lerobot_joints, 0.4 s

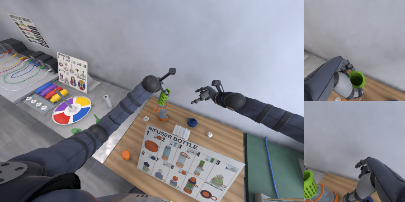R joints 70 52 -88 101 -141 33 -78, 622 -143 273, 17 65 -74, 97 -26 0, 58, tips 15 -3 125, 15 97 125, 6 44 74, -10 40 66, -21 39 59. L joints 38 12 -37 101 9 -82 79, 623 33 290, 24 -48 -84, -89 -46 1, 36, tips 15 -10 125, 15 -79 125, 6 -44 68, -10 -41 61, -21 -40 55. Torso joints 844. Base. Camera 127 16 753, 65 13 -75, 20 -98 0
{"right_j1.pos": 70.4, "right_j2.pos": 52.2, "right_j3.pos": -88.2, "right_j4.pos": 101.3, "right_j5.pos": -140.8, "right_j6.pos": 33.2, "right_j7.pos": -77.7, "right_grip.pos": 61, "right_thumb_x.pos": 15.0, "right_thumb_y.pos": -2.9, "right_thumb_z.pos": 124.5, "right_index_x.pos": 15.0, "right_index_y.pos": 97.0, "right_index_z.pos": 125.2, "right_middle_x.pos": 6.1, "right_middle_y.pos": 43.8, "right_middle_z.pos": 73.9, "right_ring_x.pos": -9.9, "right_ring_y.pos": 40.4, "right_ring_z.pos": 65.8, "right_little_x.pos": -21.4, "right_little_y.pos": 39.1, "right_little_z.pos": 59.3, "left_j1.pos": 38.1, "left_j2.pos": 12.0, "left_j3.pos": -37.5, "left_j4.pos": 100.5, "left_j5.pos": 8.8, "left_j6.pos": -82.3, "left_j7.pos": 79.3, "left_grip.pos": 38, "left_thumb_x.pos": 15.1, "left_thumb_y.pos": -9.8, "left_thumb_z.pos": 124.5, "left_index_x.pos": 14.5, "left_index_y.pos": -78.5, "left_index_z.pos": 125.5, "left_middle_x.pos": 6.3, "left_middle_y.pos": -43.5, "left_middle_z.pos": 68.3, "left_ring_x.pos": -9.7, "left_ring_y.pos": -40.6, "left_ring_z.pos": 60.8, "left_little_x.pos": -21.3, "left_little_y.pos": -40.1, "left_little_z.pos": 55.3, "t1.pos": 844.3, "forward.pos": 0.0, "left.pos": 0.0, "turn_left.pos": 0.0}

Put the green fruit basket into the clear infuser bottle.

{"right_j1.pos": 70.5, "right_j2.pos": 52.3, "right_j3.pos": -88.2, "right_j4.pos": 101.4, "right_j5.pos": -140.7, "right_j6.pos": 33.2, "right_j7.pos": -77.7, "right_grip.pos": 61, "right_thumb_x.pos": 15.1, "right_thumb_y.pos": -3.0, "right_thumb_z.pos": 124.5, "right_index_x.pos": 15.0, "right_index_y.pos": 96.5, "right_index_z.pos": 125.2, "right_middle_x.pos": 6.1, "right_middle_y.pos": 43.9, "right_middle_z.pos": 73.6, "right_ring_x.pos": -10.0, "right_ring_y.pos": 40.5, "right_ring_z.pos": 65.3, "right_little_x.pos": -21.5, "right_little_y.pos": 39.6, "right_little_z.pos": 59.0, "left_j1.pos": 33.8, "left_j2.pos": 12.5, "left_j3.pos": -38.9, "left_j4.pos": 97.0, "left_j5.pos": 6.1, "left_j6.pos": -75.0, "left_j7.pos": 80.4, "left_grip.pos": 29, "left_thumb_x.pos": 15.2, "left_thumb_y.pos": -16.5, "left_thumb_z.pos": 124.5, "left_index_x.pos": 15.3, "left_index_y.pos": -72.5, "left_index_z.pos": 125.2, "left_middle_x.pos": 6.3, "left_middle_y.pos": -43.5, "left_middle_z.pos": 68.8, "left_ring_x.pos": -9.9, "left_ring_y.pos": -40.3, "left_ring_z.pos": 61.3, "left_little_x.pos": -21.0, "left_little_y.pos": -40.2, "left_little_z.pos": 55.3, "t1.pos": 843.6, "forward.pos": 0.0, "left.pos": 0.0, "turn_left.pos": 0.0}
